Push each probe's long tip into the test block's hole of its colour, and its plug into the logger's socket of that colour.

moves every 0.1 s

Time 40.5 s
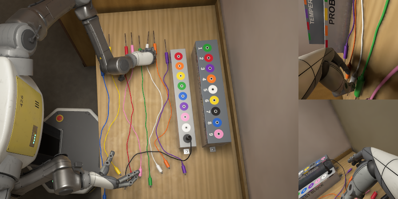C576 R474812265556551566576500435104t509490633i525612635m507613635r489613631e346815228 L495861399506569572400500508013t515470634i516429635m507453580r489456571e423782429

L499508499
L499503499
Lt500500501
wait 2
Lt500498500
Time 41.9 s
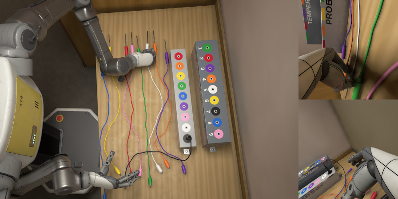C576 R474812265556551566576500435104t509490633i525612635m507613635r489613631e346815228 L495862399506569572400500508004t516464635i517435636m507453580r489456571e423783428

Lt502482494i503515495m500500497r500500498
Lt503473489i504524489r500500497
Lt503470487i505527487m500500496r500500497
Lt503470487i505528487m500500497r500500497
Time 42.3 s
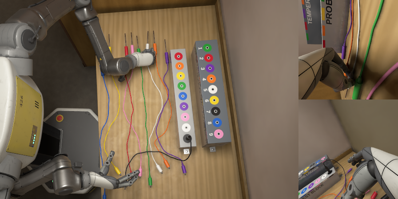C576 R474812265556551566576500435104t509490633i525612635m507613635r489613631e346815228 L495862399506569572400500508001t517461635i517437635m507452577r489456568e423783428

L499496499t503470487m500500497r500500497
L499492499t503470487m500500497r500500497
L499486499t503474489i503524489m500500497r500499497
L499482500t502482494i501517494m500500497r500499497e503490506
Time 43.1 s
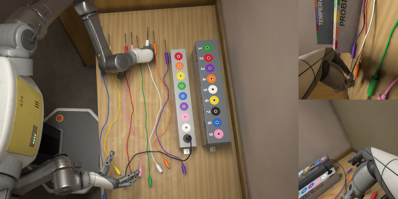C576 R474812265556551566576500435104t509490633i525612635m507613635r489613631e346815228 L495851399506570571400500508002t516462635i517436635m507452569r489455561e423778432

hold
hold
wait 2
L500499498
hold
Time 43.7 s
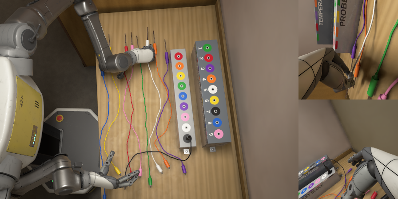C576 R474812265556551566576500435104t509490633i525612635m507613635r489613631e346815228 L495851399506570572400500508002t516462635i517436635m507451568r489454561e424778431

hold
hold
L502486493498499499500
L505474486495498498500
L509467479491496496500t502484495i503515495r500499499e508494500
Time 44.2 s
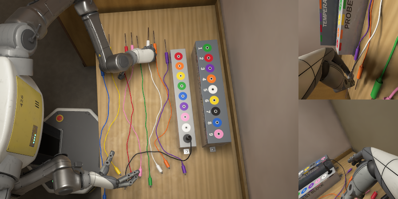C576 R474812265556551566576500435104t509490633i525612635m507613635r489613631e346815228 L496848397506571570400501507002t516462635i517436635m507451568r489454561e424777432

L511469474487494495500t502485495i503514495e509497498
L513471470484493494500t502485495i502514495e509502495
L514473468483492493500t502485496e509506493
L514474468483492493500t502485495
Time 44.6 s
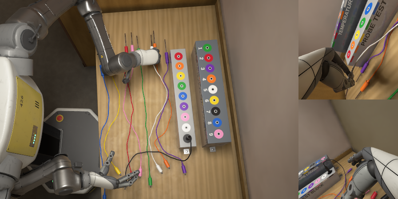C576 R474813265556551566576500435104t509490633i525612635m507613635r489613631e346815228 L502835384506584553401510496002t516462635i517436635m507451568r489453560e428777430

L514475467483493493500
L514476467484493493500
L514477467484493493500
L514478466483493494500t502485495e513512484
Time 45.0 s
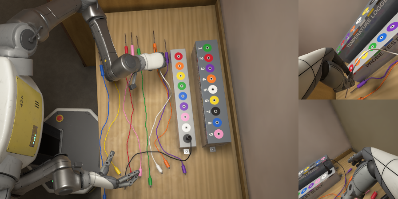C576 R474812265556551566576500435104t509490633i525612635m507613635r489613631e346815228 L507827372510593536403516484002t516462635i517436635m507451568r489453560e432782425

L515479466483493493500t502484495i503515495e513512483
L515480466483493493500t502485495i503514495e513513481
L514481466484493493500t502482494i503517494
L514481466483493493500t502480493i502520492
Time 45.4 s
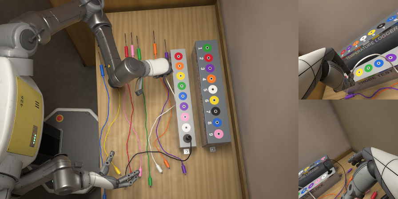C576 R474812265556551566576500435104t509490633i525612635m507613635r489613631e346815228 L515818356517598511407520468002t516462635i518436636m507451568r489453560e437787417

L514481465483493493500t503477492i503522491
L514482465483493493500t503474490i504524490e512515475
L514483465484493493500t503472489i505527488e512514473
L515484466484493493500t504471488i501529486e510514472
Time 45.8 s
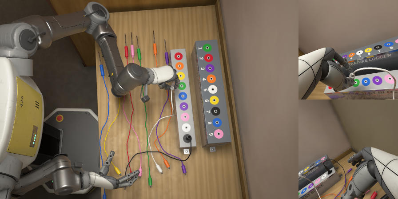C576 R474812265556551566576500435104t509490633i525612635m507613635r489613631e346816228 L522811341526596490413519455000t517460634i528438636m507451568r489453560e442794406

L514485465483493493500t504472488i495528486e509515470
L514486464483493493500t505471488i502528487e508515469
L514486464483493493500e508514467
L515488463483493493500e506514466
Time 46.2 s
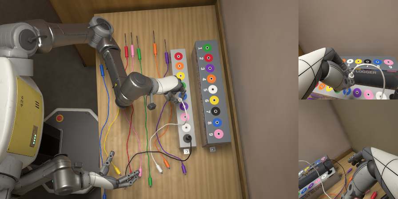C576 R474812265556551566576500435104t509490633i525612635m507613635r489613631e346815228 L529805326537588471420514442001t517461635i517437635m507451567r489453560e446800394

L515491463483493492500e504514465
L514495464484493493500e502513466
L513500466485493493500e500512468
L510508473489495495500t505474489i505525489
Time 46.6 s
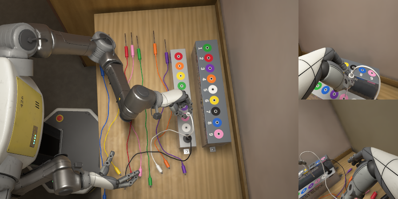C576 R474812264556551566576500435104t509490633i525612635m507613635r489613631e345815228 L535803310548576456427507432001t517461635i517437635m507451567r489453560e447805380

L506514483493497497500t505472488i505526488
L502510493496499498500t505471487i506528487
Lt504478492i504521492
L499499500t503486496i502513496
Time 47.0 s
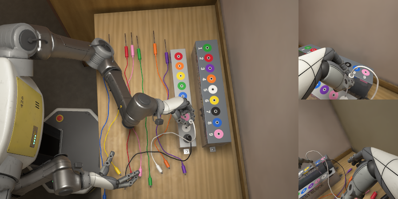C576 R474812264556551566576500435104t509490633i525612635m507613635r489613631e345816228 L538807305551571452429504430001t517461635i517436635m507451567r489453560e445808376

hold
Li501514495
hold
hold
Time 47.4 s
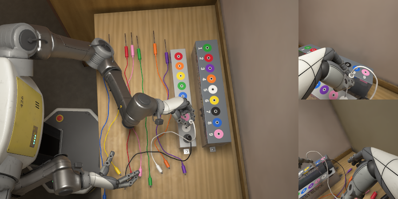C576 R474812264556551566576500435104t509490633i525612635m507613635r489613631e346816228 L538807305551571452429504430002t516462635i517436636m507451567r489453560e445808376

L498510501
L497520501
L497520501t503484494i502515494
L498512500t503485495i502514495e496501503
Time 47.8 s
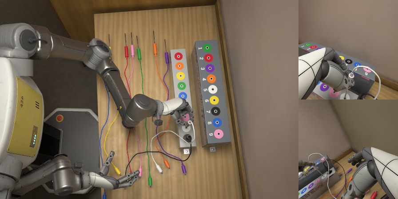C576 R474812264556551566576500435104t509490633i525612635m507613635r489613631e346816228 L537813306551571452429504430002t516462635i517436636m507451567r489453560e442809376

L499507500
L499505500
hold
hold
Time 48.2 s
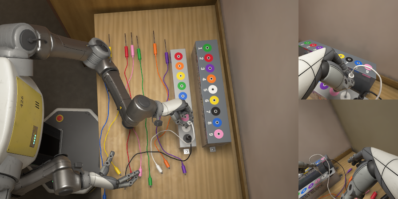C576 R474813264556551566576500435104t509490633i525612635m507613635r489613631e345815228 L537815306552571453429504430002t516462635i517436635m507451567r489453560e441809377

L499499500
hold
L499500500t503483494i503516494
L499504500t503480493i503519493
L499510500t504479493i504520493
L499513501i504520492
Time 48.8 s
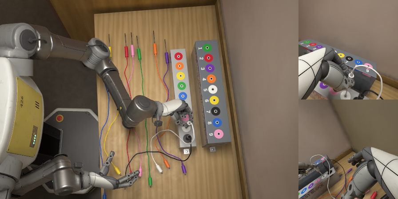C576 R474812264556551566576500435104t509490633i525612635m507613635r489613631e345815228 L537817306551571452429504430002t517461635i517436636m507451567r489453560e440810377

L498513501t503480493
L499512500
L499513500
L499513500e497501502
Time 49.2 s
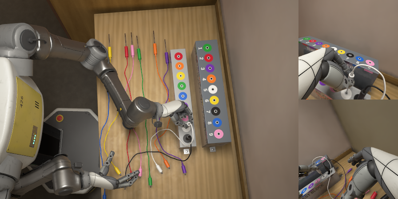C576 R474812264556551566576500435104t509490633i525612635m507613635r489613631e345815228 L537822306552571452429504430001t517461635i519436636m507451567r489453560e438811376

L499515501t504476491i502525489e497501503
L500516501t505472488i503529486
L499518501t505468486i502532484
L500518500t506465483i501536480
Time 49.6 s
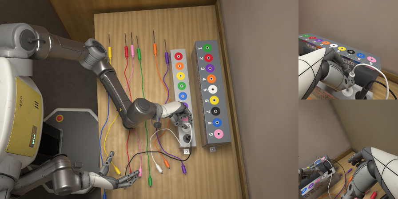C576 R474812265556551566576500435104t509490633i525612635m507613635r489613631e346815228 L537827306552571452429505430001t517461635i520436636m507451567r489453560e437812377

L500518500t507461480i505538478
L500517500t508459478i507539477
L500516500t508459478
L500512500t508459478i508538478
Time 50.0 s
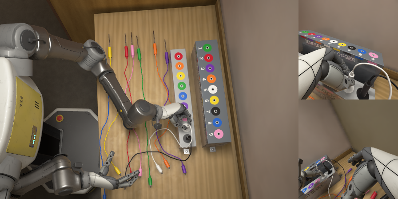C576 R474812264556551566576500435104t509490633i525612635m507613635r489613631e346815228 L537832306552571452429505430001t517461635i518437635m507451567r489453560e435813376

L500508500500500501500
hold
hold
L500504501t504478492i504521492
L499501501t500499500i500501500e502499503
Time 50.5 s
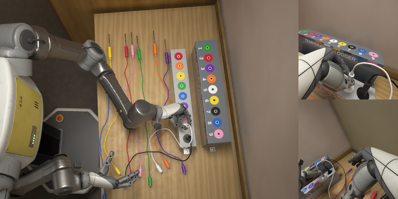C576 R474812264556551566576500435104t509490633i525612635m507613635r489613631e346815228 L537833306552571452429505430001t517461635i518437635m507451567r489453560e435813376

L499500501t500501500i499499500
Li499499500
Lt500500499i499500499
L498498501t500500499i499499499
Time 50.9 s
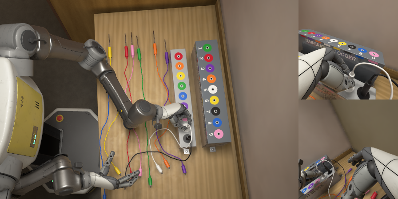C576 R474812264556551566576500435104t509490633i525612635m507613635r489613631e346816228 L537833306551571452429504430005t516464635i518435635m507451567r489453560e436813377

L496493503t500503499i499495499m500500501r500500501
L493487506t499508499i499491500m500500502r500502505
L487483514502501501500t499507500i499493501m500502508
L482483522505502502500t499504500i499498501m500501505r500501506e495495523
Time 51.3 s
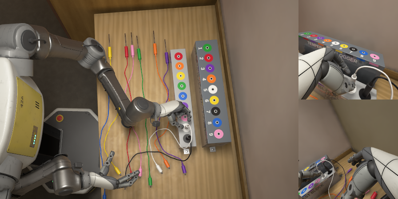C576 R474812264556551566576500436104t509490633i525612635m507613635r489613631e346816228 L535829308551572453429504430015t515470634i516427635m507452570r489455564e434813379

L478486530510504505500t500500501i500502500m500502505r500501506e497490530
L476490534515505507500t500499500m500502504r500501505e500487533
L476495536517506508500r500501504e500485533
L476498536518506509500i500501500m500500502e500485532
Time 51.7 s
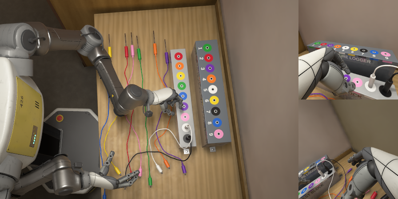C576 R474812265556551566576500436104t509490633i525612635m507613635r489613631e346815228 L525825322542583464424510436012t515470634i516428635m507455577r489456570e433808392

L476500536518507509500m499499502e499483531
L476502536519507509500e498483530
L476503536519507509500e497482529
L476504536518506509500m500499502e497482528
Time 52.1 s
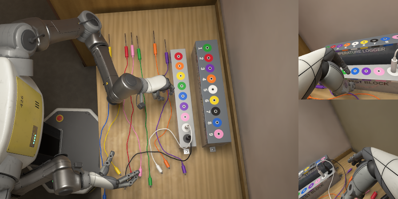C576 R474812265556551566576500436104t509490633i525612635m507613635r489613631e346815228 L515827338529594483417516447013t515470634i516428635m507454578r489456571e431801405

L477505536518506509500
L477506536518506509500
L477507536518506509500
L476508536518506509500e494481523
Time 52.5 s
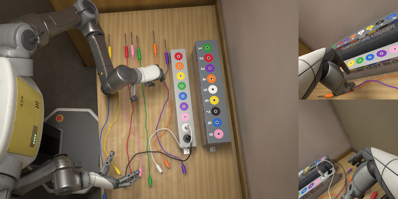C576 R474812265556551566576500436104t509490633i525612635m507613635r489613631e346816228 L505829354516598505411517458013t515470634i516428635m507454580r489456571e428795415

L477508535518506509500e494480522
L477509535518506509500e494481520
L477511534518506509500
L477512534518506509500
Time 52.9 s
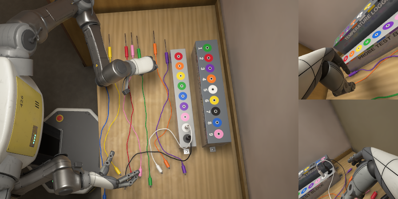C576 R474813265556551566576500435104t509490633i525612635m507613635r489613631e346816228 L495834369506595529406515471013t515470634i516428635m507453580r489456571e425787424

L477512534518506509500
L477514534518506509500
L477516533518506509500e492486513
L478518532518506508500e493488511
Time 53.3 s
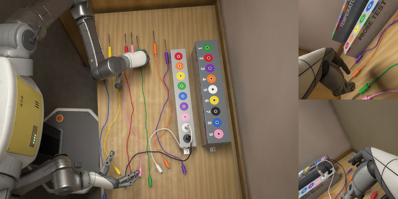C576 R474812265556551566576500436104t509490633i525612635m507613635r489613631e346815228 L486839385498585552402509482013t515470634i516428635m507453580r489456571e421781430

L480521530517506508500
L482524527516506508500
L486525519512504506500
L490523511508502504500
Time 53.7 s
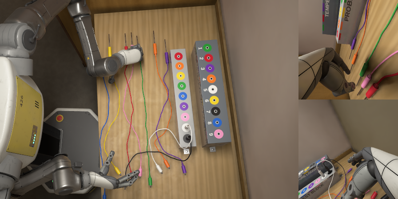C576 R474812265556551566576500435104t509490633i525612635m507613635r489613631e346815228 L479848397495572570400501491013t515470634i516428635m507453580r489456571e418780432

L495514504
hold
hold
hold
L499499499500501500500
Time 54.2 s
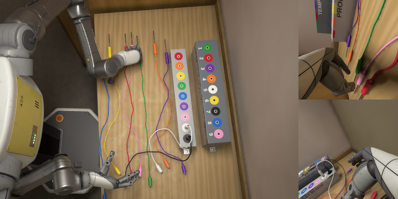C576 R474812265556551566576500435104t509490633i525612635m507613635r489613631e346815228 L478852398494569572400500492013t515470634i516428635m507453580r489456571e418782431

L499501499t500499500i500501500
L500509500500500500500t500496500i500504500
L501518500t501491498i501509498m500500499r500500499e503507494
L501520500t500500501i500501500m500499501r500500501
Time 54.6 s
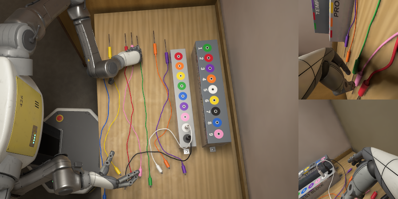C576 R474812265556551566576500435104t509490633i525612635m507613635r489613631e346815228 L478856398494569572400500492007t516466634i517432635m507453580r489456571e418783430

L501517499t500500501i500501500
L499513499t500490497i501510497m500500499r500500499
L498508499t503475491i504524491m500500496r500500497
Lt500502500i500498501m500501500r500501500
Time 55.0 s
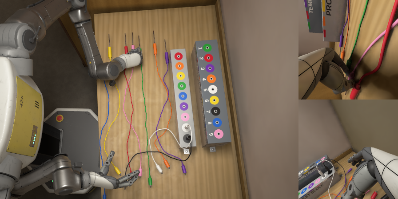C576 R474812265556551566576500435104t509490633i525612635m507613635r489613631e346815228 L478862398494569572400500492002t516462633i517437634m507453578r489456570e418786428

L499502499i499496502m500500502r500500501
Lt499505501i499495502
hold
Li499495501
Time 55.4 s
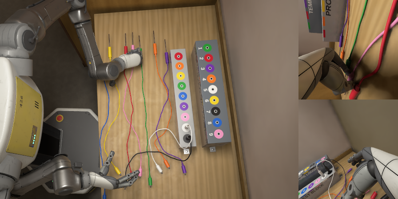C576 R474812265556551566576500435104t509490633i525612635m507613635r489613631e346815228 L478862398494569572400500492007t516467634i517435635m507453580r489456571e418786428

Lt500499500i499495501
L499501500500500500500t501496500i500501501
Lt501495500i500503500
Lt501495500i501504500
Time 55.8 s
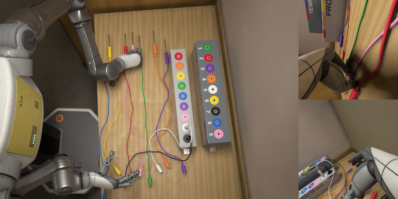C576 R474812265556551566576500435104t509490633i525612635m507613635r489613631e346815228 L478862398495569572400500492005t516465635i517436636m507453580r489456571e418786428

L499501500t500495499i501505499
Lt502485495i503515495m500500497r500500498
Lt503475490i505525489r500500497
L499499500t503473489i506528487m500500496r500500497
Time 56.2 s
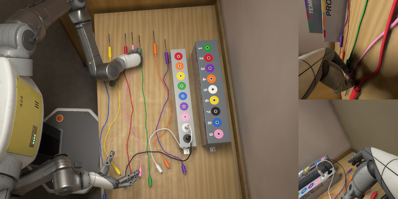C576 R474812265556551566576500435104t509490633i525612635m507613635r489613631e346815228 L478862398495569572400500492001t516462634i517437636m507453578r489456569e418786428

L499495500t503473489i506529486m500500497r500500497
L499490500t503474489m500500497r500500497
L499484499t501480493i504522491m500500497r500500497
L500479496499499499500t501488496i503514495m500500497r500500497
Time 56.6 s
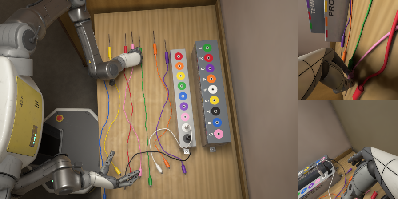C576 R474812265556551566576500435104t509490633i525612635m507613635r489613631e346816228 L478859398494569572400500492001t516462634i517437635m507453575r489456566e418784429

L505472491497499498500t500488496m500500497r500499497e506490505
L510467485493497497500t500488496i502514495m500500497r500499497e509490504
L515465479488495495500t501488496m500500497r500499497
L518466474484494493500t501488496m500500497r500499498
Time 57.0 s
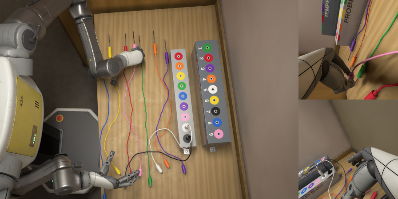C576 R474812265556551566576500435104t509490633i525612635m507613635r489613631e346816228 L482847393495577564401503488002t516463634i517437635m507452571r489455562e420781431

L520467471483494492500t501487496m500499497r500499499
L521469470483493492500t501487496r500498499
L521471470483493492500t501487496e511504493
L521472469482493491500t501487496e512505492
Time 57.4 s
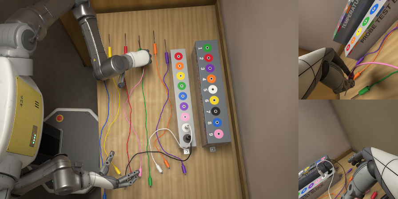C576 R474812265556551566576500435104t509490633i525612635m507613635r489613631e346815228 L491835380499590543403510477003t516463634i517437635m507451568r489453560e423782428

L521473469482494491500t501487496
L521474469482494492500t501486496i503515495
L522475469482494492500t501487496i503514495
L522476468483493492500t501486496i503515495
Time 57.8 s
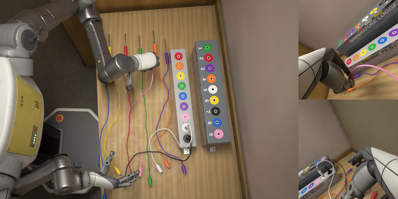C576 R474812265556551566576500435104t509490633i525612635m507613635r489613631e346816228 L501825367507598519407513465003t516463634i518438636m507451568r489453560e428786424

L522476468483493491500t501485496e513512482
L522477468482494491500t502483494i502518493e513511482
L522478469482494491500t502480493i502520492e512512481
L521479468482494492500t502477492i503523490e512515477
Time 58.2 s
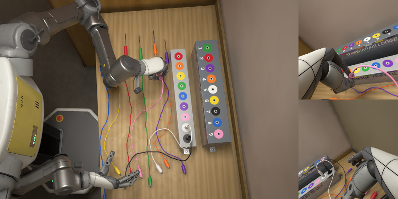C576 R474813265556551566576500435104t509490633i525612635m507613635r489613631e346816228 L511816353518598495413514453002t516463634i517438636m507451568r489453560e433791416

L522479467482493492500t503475490i505526488e513514475
L522480466482493492500t503472489i505528487
L522481466483493491500t503472489
L522483466483494491500t503473489
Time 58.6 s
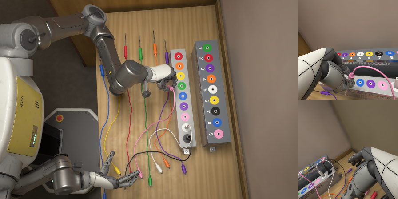C576 R474812265556551566576500435104t509490633i525612635m507613635r489613631e346815228 L521808338530592474419510442002t516462634i518438636m507451568r489453560e439797405

L523485466482494491500t503473489e510514470
L523488466482493491500t503473489e508513470
L522492466483493492500t503473489
L520499469485495493500t503473489
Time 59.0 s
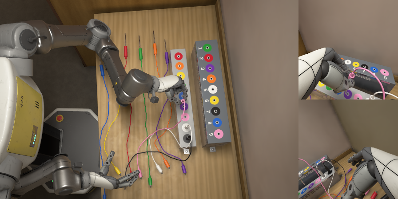C576 R474812265556551566576500435104t509490633i525612635m507613635r489613631e345815228 L530803326542580458425504434002t516462634i518438636m507451568r489453560e443803392

L514508477490496494500t503473489
L508512487494498496500t503473489
L502508495t503473489
Lt503479492i503522490
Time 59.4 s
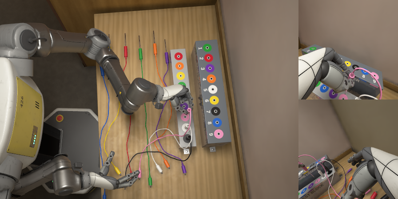C576 R474812264556551566576500435104t509490633i525612635m507613635r489613631e345815228 L536806317549571450428500430002t516462634i518438636m507451568r489453560e441806386

L498500500t502488496i501514495m500500499
hold
hold
L499499500i501513495
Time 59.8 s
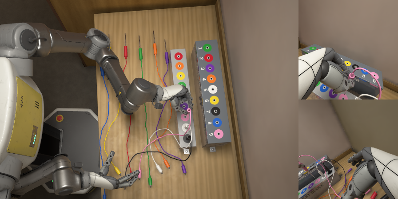C576 R474812265556551566576500435104t509490633i525612635m507613635r489613631e345815228 L536806317549571449428500430003t516463634i517438636m507451567r489453560e441806386

hold
hold
hold
L500513502499499500500e495503502
